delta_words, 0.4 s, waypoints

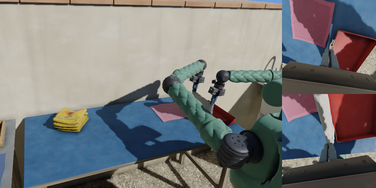R 556 743 1537, -17 99 -1, 91 16 38, 4. L 468 743 1751, -13 99 -11, 91 16 38, 5. Base. Camera 1736, 2 41 91, 100 -5 0

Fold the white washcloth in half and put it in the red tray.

R right 32 down 20 away 15 tipnear 1 tipleft 2 close 4 L right 32 down 20 away 15 tipleft 2 open 2 B500500500
